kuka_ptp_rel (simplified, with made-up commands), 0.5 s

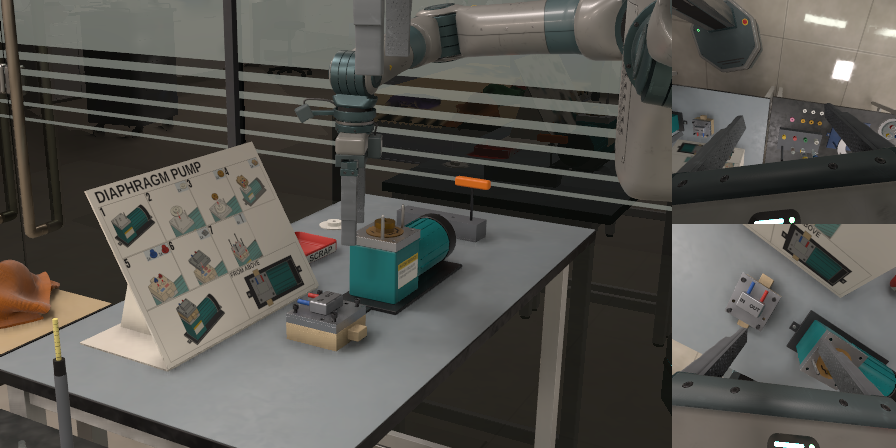R joints 83 34 -94 113 -99 85 72, 542 -131 167, 1 0 -100, 12 -99 0, 116. L joints 8 122 14 115 129 -94 29, 377 461 532, 0 0 -100, 0 100 0, 128. Torso joints 792. Base. Camera 205 1347 640, 23 -93 -30, -97 -24 0

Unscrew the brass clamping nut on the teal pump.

R: PTP_REL {A1 2.16, A2 13.09, A3 -0.42, A4 7.10, A5 1.46, A6 -0.33, A7 -27.96}
L: PTP_REL {A1 -0.04, A2 -0.25, A3 -0.21, A4 0.30, A5 -0.30, A6 0.24, A7 0.13}
SET_torso({t1 3.0})
